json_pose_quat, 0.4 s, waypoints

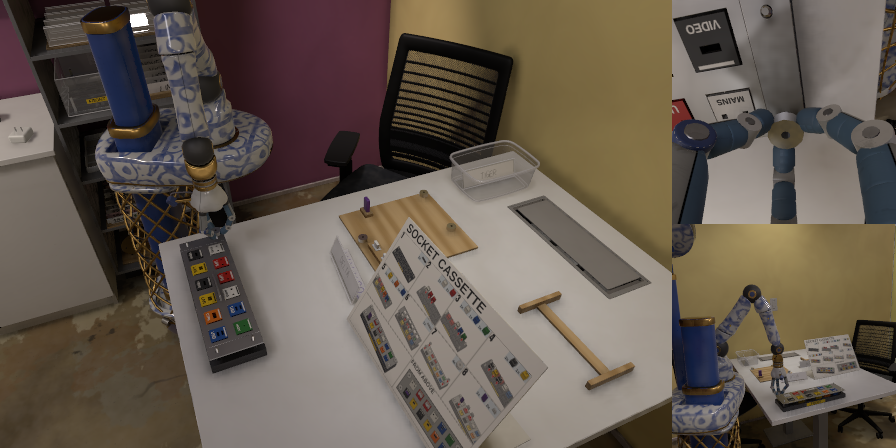R 125 -311 77, 0 0 -100, 25 97 0, 20, tips 0 -17 146, 17 10 146, -15 9 146. Base. Camera 514 -1331 962, -5 77 -64, 100 5 -2
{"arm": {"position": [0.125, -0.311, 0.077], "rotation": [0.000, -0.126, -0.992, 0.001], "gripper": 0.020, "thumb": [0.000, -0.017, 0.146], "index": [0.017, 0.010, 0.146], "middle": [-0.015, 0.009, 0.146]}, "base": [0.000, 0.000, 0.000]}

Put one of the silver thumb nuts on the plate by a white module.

{"arm": {"position": [0.124, -0.311, 0.069], "rotation": [0.000, -0.126, -0.992, 0.002], "gripper": 0.007, "thumb": [0.000, -0.008, 0.142], "index": [0.004, 0.003, 0.139], "middle": [-0.003, 0.003, 0.140]}}
